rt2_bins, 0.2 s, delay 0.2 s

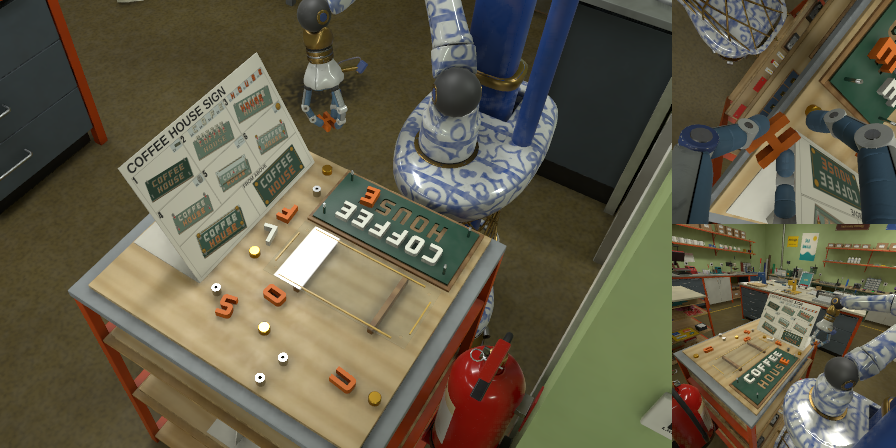R 224 -239 110, 16 27 -95, 97 15 21, 36, tips 0 -23 146, 27 15 147, -19 13 146. Base. Camera 1220 398 1209, -53 -33 -79, -54 84 1

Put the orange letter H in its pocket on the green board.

0 136 164 123 120 133 177 217 128 128 128 128 128 128 128 128 128 128 128 128
